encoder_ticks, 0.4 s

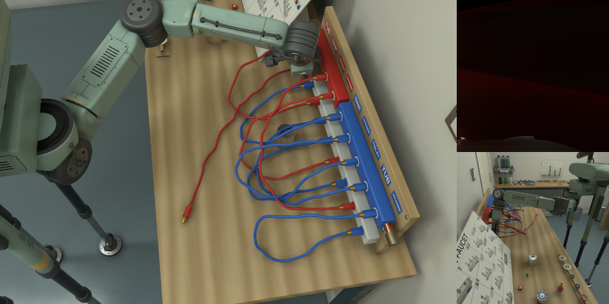R joints -56 106 89 84 -76 -94 -25, 832 235 61, 21 45 -87, 1 -89 -46, 13. Torso joints 585. Base. Camera 516 -519 935, 8 51 -86, 99 -16 0
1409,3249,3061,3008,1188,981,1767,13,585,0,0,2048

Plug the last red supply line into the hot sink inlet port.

1407,3248,3061,3012,1188,980,1767,28,585,0,0,2048
